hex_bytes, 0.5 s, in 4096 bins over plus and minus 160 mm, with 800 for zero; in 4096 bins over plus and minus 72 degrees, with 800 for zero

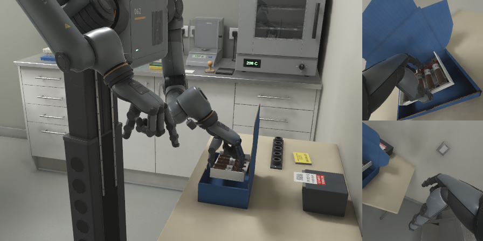R -65 333 786, 0 100 0, 90 0 -44, 71, tips 17 -13 122, 29 105 124, 6 44 75, -13 40 67. L 145 532 1062, 2 100 0, -99 2 14, 45, tips 16 -4 124, 27 -86 125, 6 -45 64, -14 -42 56. Base. Camera 613, 0 35 94, 100 -1 0

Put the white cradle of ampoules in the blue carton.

8008008008008008004428008008008008008008008008008008008008107D3A5F8007FE7F6B0F800800800800800800800800800800800800800800800
